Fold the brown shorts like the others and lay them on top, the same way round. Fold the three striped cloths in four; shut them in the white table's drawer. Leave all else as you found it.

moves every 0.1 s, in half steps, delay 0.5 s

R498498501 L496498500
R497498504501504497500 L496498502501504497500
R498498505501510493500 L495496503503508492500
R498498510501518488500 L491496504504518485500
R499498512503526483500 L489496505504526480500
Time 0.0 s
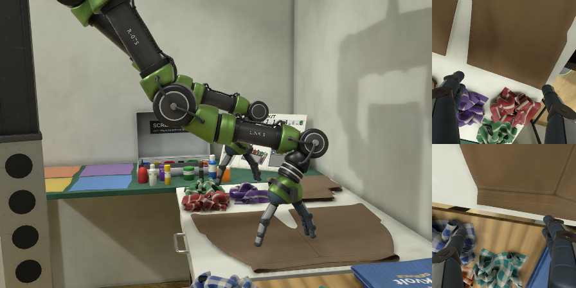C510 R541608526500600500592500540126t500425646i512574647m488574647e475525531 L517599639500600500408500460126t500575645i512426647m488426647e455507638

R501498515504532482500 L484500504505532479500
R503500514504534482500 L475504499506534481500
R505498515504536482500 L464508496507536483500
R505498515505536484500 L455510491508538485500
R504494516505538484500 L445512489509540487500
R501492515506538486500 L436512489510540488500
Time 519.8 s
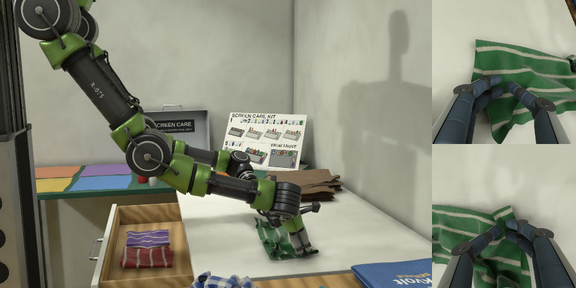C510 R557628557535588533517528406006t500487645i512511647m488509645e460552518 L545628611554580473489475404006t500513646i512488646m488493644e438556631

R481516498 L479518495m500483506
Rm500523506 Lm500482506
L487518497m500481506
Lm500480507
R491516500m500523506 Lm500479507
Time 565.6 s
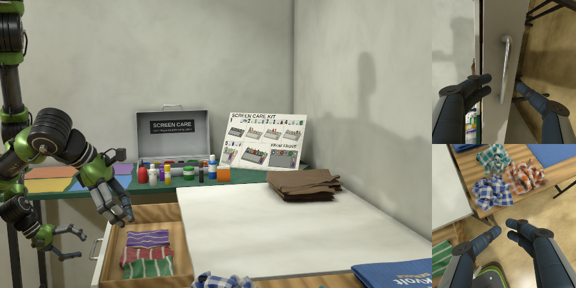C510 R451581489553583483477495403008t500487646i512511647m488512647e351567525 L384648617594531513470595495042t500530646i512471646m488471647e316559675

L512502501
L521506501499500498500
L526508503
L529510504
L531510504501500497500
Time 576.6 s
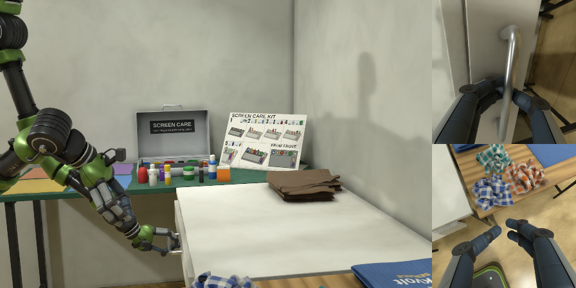C510 R451581489553583483477495403008t500487646i512511647m488512647e351567525 L464653628595529513471596496000t500499640i512499642m488501643e352564634

L521492501
L521492501
L521492501
L521492501
L521494501
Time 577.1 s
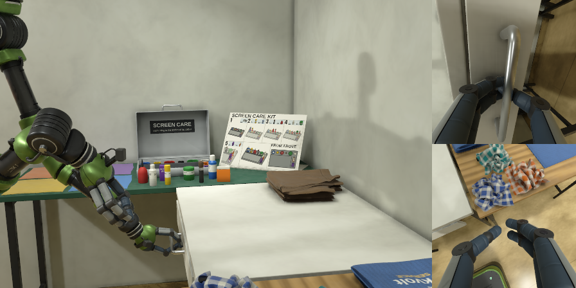C510 R451581489553583483477495403008t500487646i512511647m488512647e351567525 L466653628595529513471596496000t500499640i512499642m488501643e355563634

L521494501
L521492501
L521492501
L521492501
L521492501
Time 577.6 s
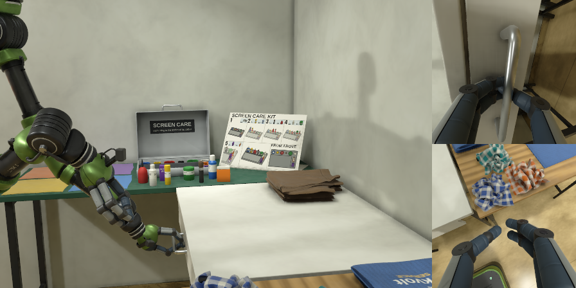C510 R451581489553583483477495403008t500487646i512511647m488512647e351567525 L468653629595529513471596496000t500499640i512499642m488501643e357562634

hold
hold
hold
L513492500t500481488i500514493m500515491
L506492499t500492495i500504497m500505496
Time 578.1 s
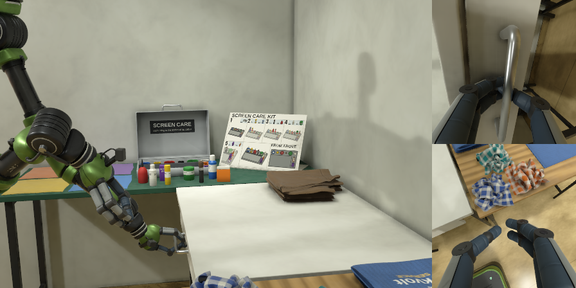C510 R451581489553583483477495403008t500487646i512511647m488512647e351567525 L470653629595529513471596496000t500499640i512499642m488501643e360561633

L501492497t500515504i500485503m500484503
L496492497t500530506i500478504m500472504
L495494498t500530506i500476505m500474505
Lt500523503i500473504m500473504
Li500474503m500474503
Li500475503m500475503
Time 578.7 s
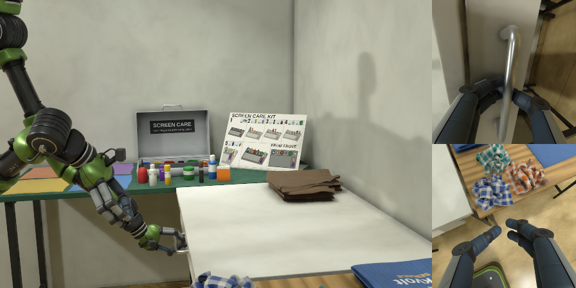C510 R451581489553583483477495403008t500487646i512511647m488512647e351567525 L470653629595529513471596496000t500500640i512498642m488500642e360561633

Li500477503m500476503
Li500479503m500478502
Li500480503m500479502
Li500481503m500481503
Li500481503m500482503
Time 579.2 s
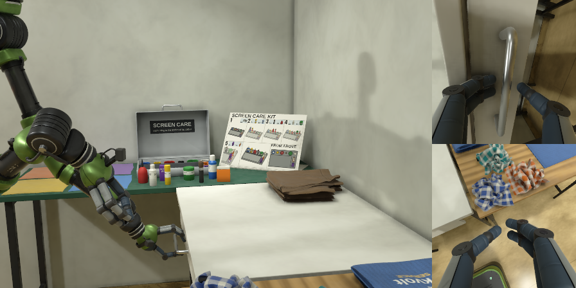C510 R451581489553583483477495403008t500487646i512511647m488512647e351567525 L467653629595529513471596496037t500531645i512477644m488477644e357562634

hold
Lm500484503
hold
Lm500485503
Li500483502
